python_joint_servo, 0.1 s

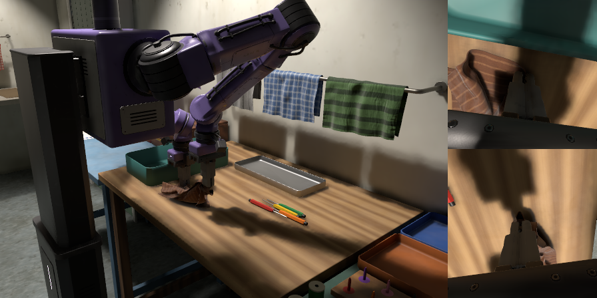R joints 113 23 43 138 -89 -58 38, 267 -98 93, 0 0 -100, -100 1 0, 3. L joints 49 42 88 123 -102 -99 24, 304 93 14, 1 0 -100, 100 -1 1, 3. Torso joints 823. Base. Camera -330 -939 536, 58 75 -32, 79 -62 -1
right.servo_j([1.968, 0.395, 0.743, 2.409, -1.558, -1.007, 0.656])
right.gripper.move(0.003)
left.servo_j([0.860, 0.733, 1.533, 2.143, -1.772, -1.734, 0.419])
left.gripper.move(0.003)
torso.move(0.823)
base.move(0.000, 0.000, 0.000)

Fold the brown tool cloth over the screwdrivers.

right.gripper.move(0.004)
left.servo_j([0.857, 0.735, 1.526, 2.151, -1.782, -1.733, 0.428])
left.gripper.move(0.000)
